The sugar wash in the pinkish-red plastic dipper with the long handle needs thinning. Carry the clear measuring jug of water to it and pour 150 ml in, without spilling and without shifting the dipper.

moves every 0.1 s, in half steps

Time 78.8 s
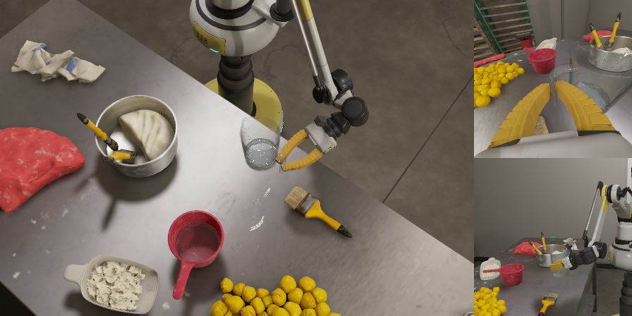C562 R531831422420541457449491586008e538736514

R521552586503502501500
R515560556499494498500
R507560525499492496500
R502550506499494496500
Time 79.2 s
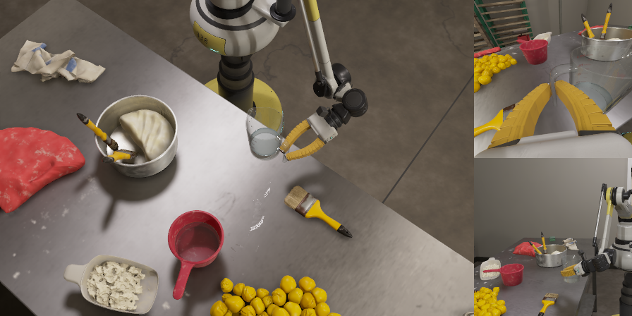C562 R534843434421541454447493585008e544740516

R501534502501496497500
R501522502502498499500
R500518500
R500510500
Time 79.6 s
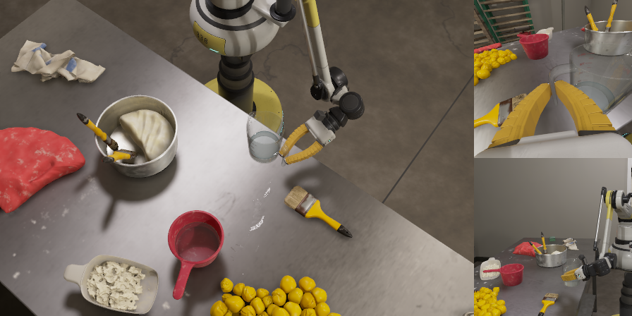C562 R534848434422541452445493583007e545744514

hold
hold
R500498500501500502500
hold
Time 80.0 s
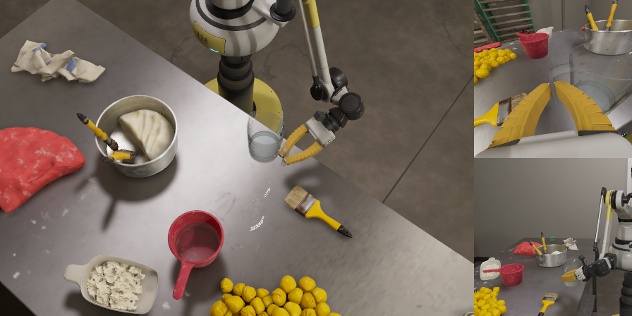C562 R534849434422542453445493583007e545744514

R500498500500500500500
hold
R500500500500500500519
hold
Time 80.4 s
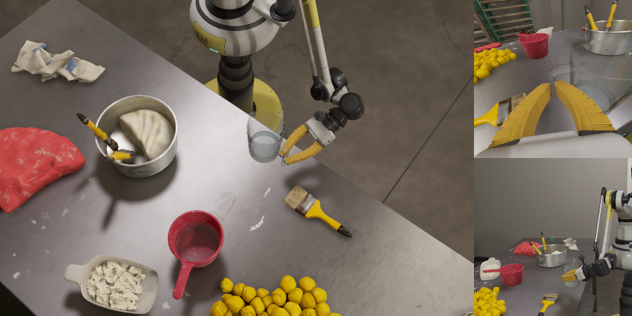C562 R534849434422542453445493583007e545744514

hold
R500500500
hold
hold
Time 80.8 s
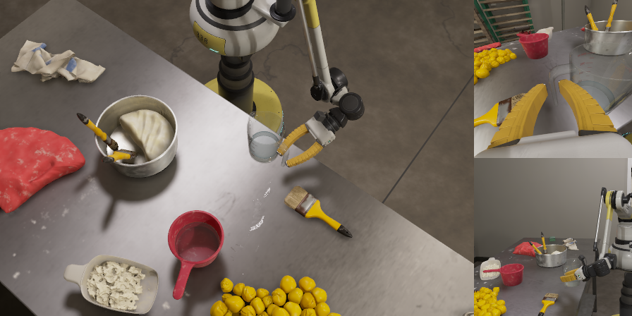C562 R534849434422541453445493583025e545744514

R503500501
R509496507499500498500
R520490514
R536480523
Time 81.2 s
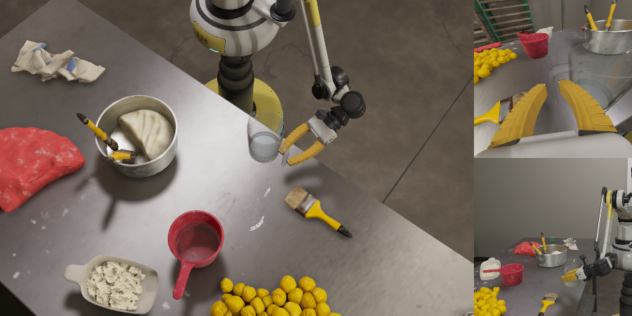C562 R536848435423542453445493583025e546743516

R550470531
R561458537
R561446537500500500525
R553432534
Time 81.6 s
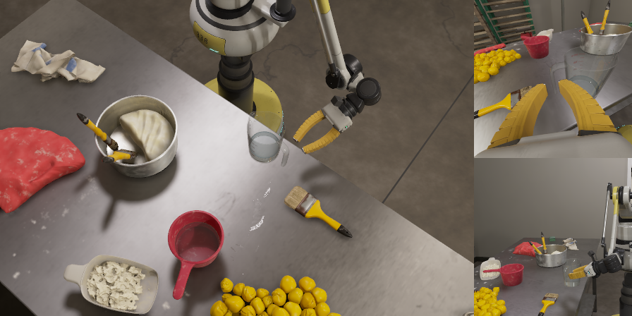C562 R548839443423542452445493583025e549738523

R541424525500500500540
R525424516500500500540
R512436508498500501538
R503456503
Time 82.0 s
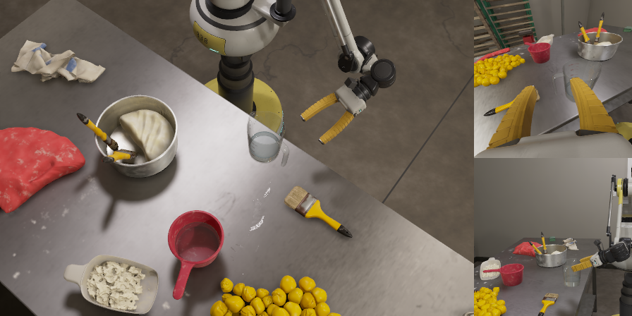C562 R554824447423543452445494583079e548727530

R502476499
R501490497
hold
hold
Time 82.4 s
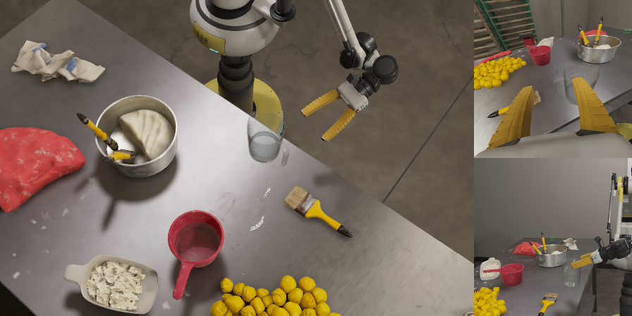C562 R555821447423542452445494583080e547726531

hold
hold
hold
hold
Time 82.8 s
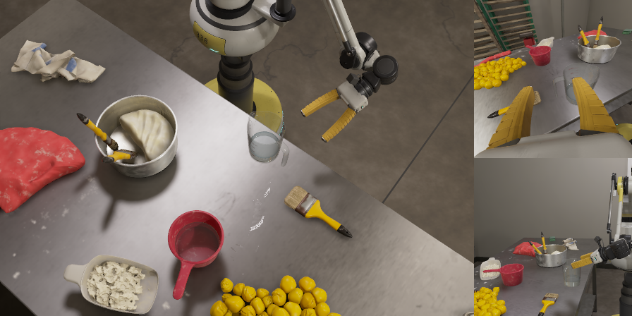C562 R555821446423542452445494583080e547726530

hold
hold
hold
hold
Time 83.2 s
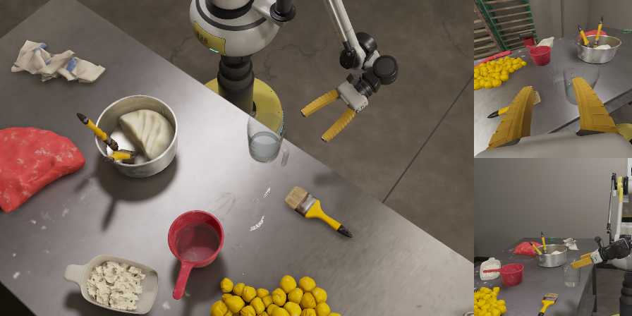C562 R555821446423542452445494583080e547726530

hold
hold
hold
hold
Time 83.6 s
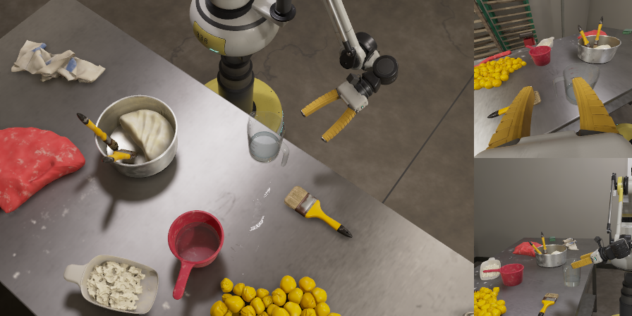C562 R555821446423542452445494583080e547726530

hold
hold
hold
hold
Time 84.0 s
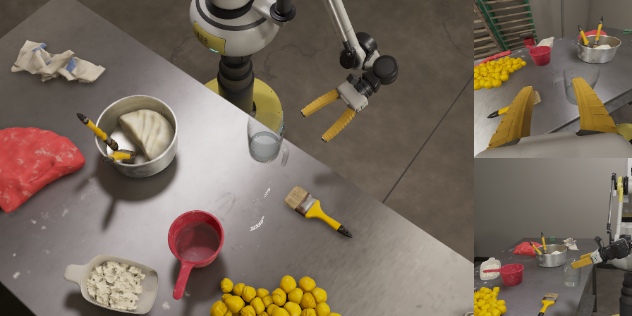C562 R555821446423542452445494583080e547726530

done
